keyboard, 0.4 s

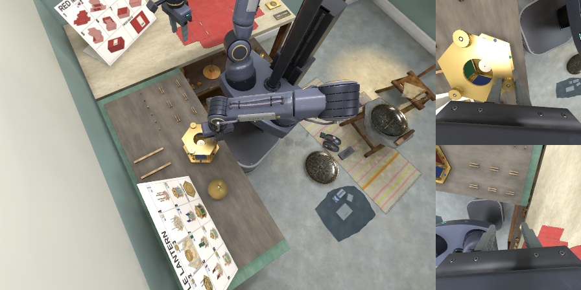R -119 604 679, 0 100 0, -71 0 71, 52. L 32 762 301, 0 100 0, 97 0 23, 25. Base. Camera 908, 5 94 33, 100 -5 0

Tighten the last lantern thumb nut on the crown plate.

L> w1 e9 x25
